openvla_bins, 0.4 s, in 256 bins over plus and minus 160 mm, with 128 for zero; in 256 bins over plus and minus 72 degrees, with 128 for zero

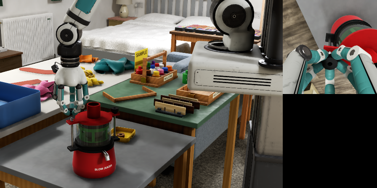R -228 51 1371, -3 95 31, 97 10 -22, 20, tips 0 -19 146, 18 -6 146, 11 14 146, -10 14 146, -17 -5 146. Base. Camera 712, 3 -95 -31

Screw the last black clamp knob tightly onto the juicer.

129 133 130 128 128 128 9 128 128 128 128 128 128 128 128 128 128 128 128 128 128 128 128 128 128
